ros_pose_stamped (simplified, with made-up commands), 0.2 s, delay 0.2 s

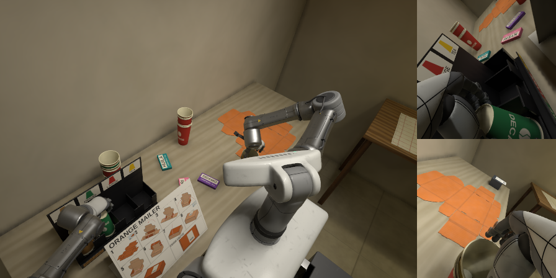R 379 -599 211, 9 -1 -100, -2 -100 0, 100, tips 9 -6 134, 25 111 135, 7 111 136, -11 111 131. L 635 128 136, 22 1 -98, -28 96 -6, 49, tips 13 -18 134, 26 -83 135, 7 -83 135, -11 -45 62. Base. Camera 22 317 1164, 42 -60 -69, -74 -66 12
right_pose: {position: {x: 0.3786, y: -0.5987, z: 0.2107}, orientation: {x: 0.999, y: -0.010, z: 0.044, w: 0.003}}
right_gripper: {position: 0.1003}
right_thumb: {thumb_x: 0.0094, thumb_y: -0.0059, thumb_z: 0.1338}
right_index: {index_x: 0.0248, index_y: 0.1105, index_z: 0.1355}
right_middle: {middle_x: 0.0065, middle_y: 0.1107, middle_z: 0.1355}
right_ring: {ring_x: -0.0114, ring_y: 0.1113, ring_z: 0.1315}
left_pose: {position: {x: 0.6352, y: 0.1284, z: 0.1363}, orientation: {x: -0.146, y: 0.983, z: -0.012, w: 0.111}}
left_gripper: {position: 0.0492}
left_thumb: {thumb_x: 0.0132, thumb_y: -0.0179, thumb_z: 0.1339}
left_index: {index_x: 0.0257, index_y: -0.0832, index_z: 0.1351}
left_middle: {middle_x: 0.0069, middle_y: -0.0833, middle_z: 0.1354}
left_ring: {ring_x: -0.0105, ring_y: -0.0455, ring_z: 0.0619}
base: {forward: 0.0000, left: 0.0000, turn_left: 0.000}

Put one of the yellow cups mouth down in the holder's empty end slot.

right_pose: {position: {x: 0.3797, y: -0.5984, z: 0.2067}, orientation: {x: 0.999, y: -0.014, z: 0.044, w: 0.002}}
right_gripper: {position: 0.0846}
right_thumb: {thumb_x: 0.0104, thumb_y: -0.0011, thumb_z: 0.1341}
right_index: {index_x: 0.0247, index_y: 0.1019, index_z: 0.1361}
right_middle: {middle_x: 0.0065, middle_y: 0.1007, middle_z: 0.1355}
right_ring: {ring_x: -0.0114, ring_y: 0.1006, ring_z: 0.1315}
left_pose: {position: {x: 0.6349, y: 0.1290, z: 0.1355}, orientation: {x: -0.146, y: 0.983, z: -0.012, w: 0.110}}
left_gripper: {position: 0.0525}
left_thumb: {thumb_x: 0.0133, thumb_y: -0.0171, thumb_z: 0.1338}
left_index: {index_x: 0.0257, index_y: -0.0842, index_z: 0.1351}
left_middle: {middle_x: 0.0076, middle_y: -0.0853, middle_z: 0.1354}
left_ring: {ring_x: -0.0105, ring_y: -0.0446, ring_z: 0.0626}
